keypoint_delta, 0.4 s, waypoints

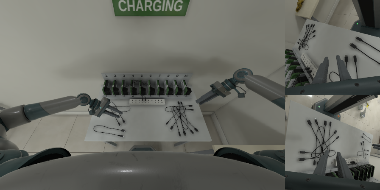R 397 583 332, -55 82 -15, -83 -56 0, 28. L -172 672 277, 69 71 -8, -61 53 -59, 27. Base. Head 0 56. Camera 804, 0 83 56, 100 0 0

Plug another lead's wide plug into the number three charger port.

R500500500 L509544438513483477486517508 B500500500
